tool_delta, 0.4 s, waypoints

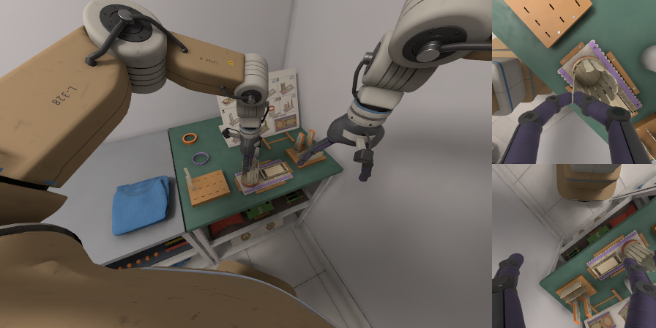R 210 320 250, 0 100 0, -95 0 32, 126, tips 0 -74 146, 0 74 147. L 10 449 366, -1 100 -2, 28 2 96, 0, tips 0 6 146, 0 -8 146. Base. Head 19 50. Camera 587, 0 77 64, 100 0 0

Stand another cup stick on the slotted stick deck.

R500500500500500500500i500500500 L501499501t500490495i500516493 B500500500 E500500
